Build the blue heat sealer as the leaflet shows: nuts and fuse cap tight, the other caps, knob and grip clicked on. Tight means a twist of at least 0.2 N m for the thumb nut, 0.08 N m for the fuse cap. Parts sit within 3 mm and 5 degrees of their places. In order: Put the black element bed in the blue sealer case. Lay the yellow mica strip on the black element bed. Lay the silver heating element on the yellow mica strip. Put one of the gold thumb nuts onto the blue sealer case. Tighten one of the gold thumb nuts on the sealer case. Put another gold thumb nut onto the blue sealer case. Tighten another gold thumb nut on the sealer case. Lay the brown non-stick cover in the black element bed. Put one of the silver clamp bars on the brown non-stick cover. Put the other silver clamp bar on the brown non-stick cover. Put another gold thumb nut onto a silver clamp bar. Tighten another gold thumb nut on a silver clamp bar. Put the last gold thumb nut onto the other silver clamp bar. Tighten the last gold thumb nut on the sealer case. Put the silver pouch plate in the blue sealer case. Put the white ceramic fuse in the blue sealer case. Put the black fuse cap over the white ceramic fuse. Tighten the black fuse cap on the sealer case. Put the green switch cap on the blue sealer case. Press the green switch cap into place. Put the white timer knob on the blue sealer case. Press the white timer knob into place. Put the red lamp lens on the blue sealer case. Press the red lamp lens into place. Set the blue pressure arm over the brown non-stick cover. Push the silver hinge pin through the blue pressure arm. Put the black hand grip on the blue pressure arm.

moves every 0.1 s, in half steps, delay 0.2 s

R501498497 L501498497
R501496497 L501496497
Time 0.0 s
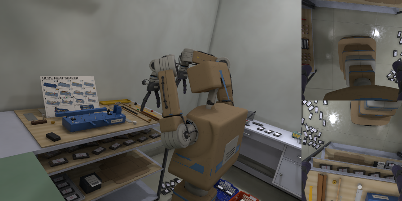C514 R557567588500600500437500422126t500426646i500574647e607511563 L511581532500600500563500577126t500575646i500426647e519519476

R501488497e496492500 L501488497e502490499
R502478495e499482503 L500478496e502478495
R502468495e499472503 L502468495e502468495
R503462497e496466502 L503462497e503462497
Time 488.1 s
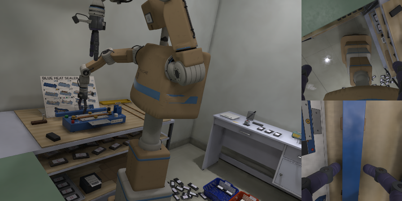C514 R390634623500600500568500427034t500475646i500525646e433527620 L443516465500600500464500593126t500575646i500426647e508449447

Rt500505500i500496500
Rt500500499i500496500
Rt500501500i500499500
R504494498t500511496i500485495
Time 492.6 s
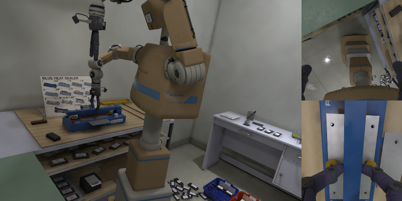C514 R420616592504600499568496427024t500480646i500521647e443518631 L443516465500600500464500593126t500575646i500426647e508449447

Rt500492500i500507500
Ri500504500
Rt500498500
R502484499
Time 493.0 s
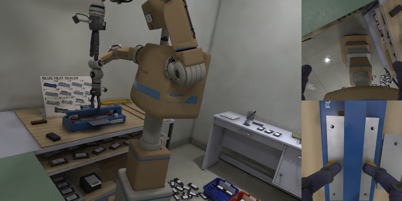C514 R421616592504600499568496427039t500472646i500528647e443518631 L443516465500600500464500593126t500575646i500426647e507449447

R502460499500498500500
R482452493500478509500
R447464484498442525500
R420480479499416538500
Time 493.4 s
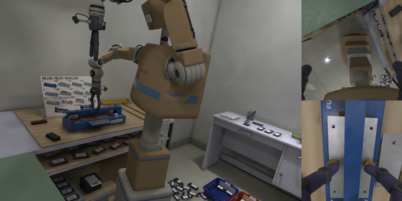C514 R420611592504600499570497428040t500471646i500528647e444517632 L443516465500600500464500593126t500575646i500426647e507449447

R411490478503406542500e497496499
R409494477511406543500
R408494475517406547500
R409496477522408549500
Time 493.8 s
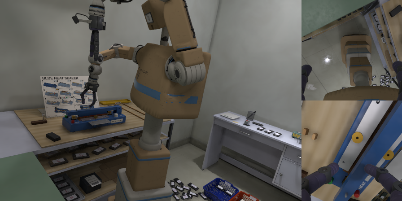C514 R403608588480598494596519481040t500471646i500528647e444516632 L443516465500600500464500593126t500575646i500426647e507449447

R409496477530410552500
R409498477536416552500
R409500477541418554500
R406502476549420555500
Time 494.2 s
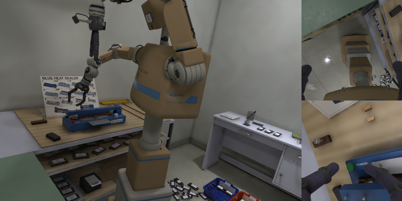C514 R382607583453588488575546547040t500471646i500528647e442518630 L443516465500600500464500593126t500575646i500426647e508449447

R409502477551428556500
R411510476556432558500e465544461
R409520477564436559500
R424532481559450553500
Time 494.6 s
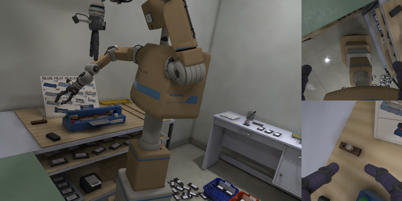C514 R361608577430570483517539591040t500471646i500528647e436524624 L443516465500600500464500593126t500575646i500426647e508449447

R448540486540468537500
R474536490524480524500
R493516494
hold
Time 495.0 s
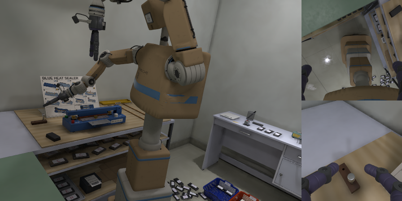C514 R346615574417552481479503598040t500471646i500528647e429534612 L443516465500600500464500593126t500575646i500426647e508449447

hold
hold
hold
R503522497t500504500i500496500
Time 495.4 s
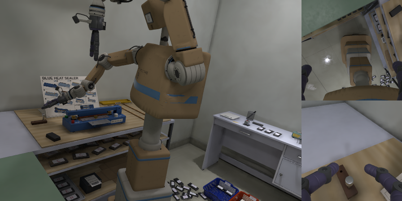C514 R345617574416550480477500597040t500471646i500528647e429535611 L443516465500600500464500593126t500575646i500426647e508449447

R502548495t500506499i500491498
R502554495t500503500i500496500
R505548496t500507498i500489497
R505532498t500499501i500501501
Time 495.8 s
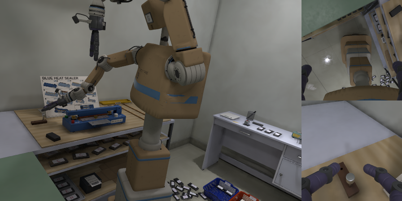C514 R345624573416550480477500597031t500475645i500523646e428542606 L443516465500600500464500593126t500575646i500426647e508449447

R504516500t500499501i500502501
R502502499
hold
hold
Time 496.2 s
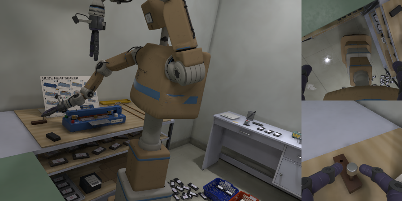C514 R345630573416550480477501597029t500476646i500522646e429547603 L443516465500600500464500593126t500575646i500426647e508449447

R504496498i500501500
Rt500505500i500495500
hold
Rt500505500
Rt500505500i500495500
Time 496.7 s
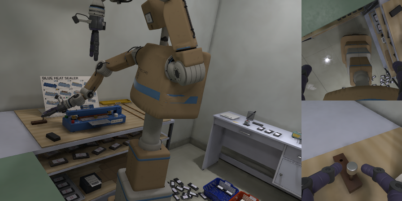C514 R345631573416550480477500597025t500479646i500520647e429547603 L443516465500600500464500593126t500575646i500426647e508449447

Rt500505500i500495500
Rt500505500i500495500
Rt500505500i500495500
Rt500505498i500492497
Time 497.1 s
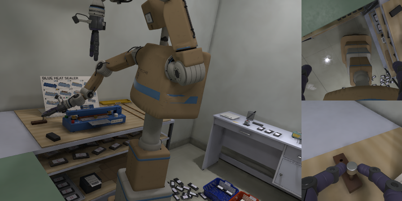C514 R345631573416550480477500597015t500484646i500516647e429547603 L443516465500600500464500593126t500575646i500426647e508449447

Rt500515493i500477489
Rt500523487i500465479
Rt500525486i500464477
Rt500525486i500463477
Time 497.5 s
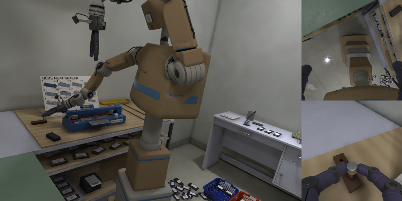C514 R345631573416550480477500597011t500486646i500514646e429547603 L443516465500600500464500593126t500575646i500426647e508449447

Ri500463478
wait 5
R504492498
R504478498
R506462499497502499500
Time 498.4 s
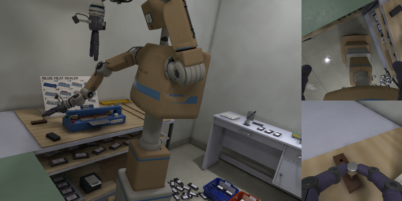C514 R345630573416550480477500597011t500487645i500514646e429547603 L443516465500600500464500593126t500575646i500426647e508449447

R515460504480516489500
R525466506458532479500
R532472508442546473500
R538476507432556471500
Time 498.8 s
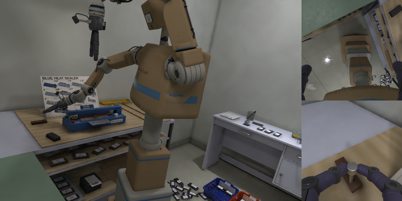C514 R348624574417553482490516598011t500487645i500514646e430540610 L443516465500600500464500593126t500575646i500426647e508449447

R539478509431562472500
R539480509433564473500
R539480509436566474500
R539480509437568476500
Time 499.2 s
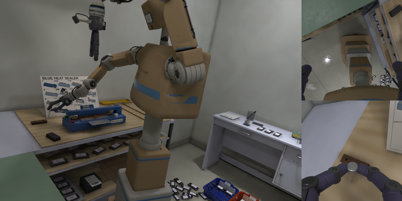C514 R356620576423563488537558572011t500487645i500514646e434536619 L443516465500600500464500593126t500575646i500426647e508449447

R540480511437572476500
R540482511440574479500e505484511
R539482509443576480500
R538480507444578481500
